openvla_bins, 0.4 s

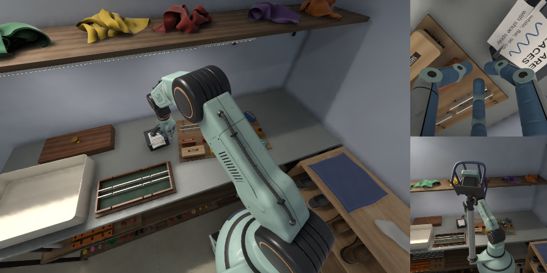R -197 -6 818, -1 59 81, -52 -69 50, 20, tips 0 -18 147, 15 9 146, -15 9 147. Base. Head -19 53. Camera 765, 0 -61 -80

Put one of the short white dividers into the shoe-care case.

171 71 172 125 159 171 36 128 128 128 128 128 128 128 128 128 128 128 128 128 128
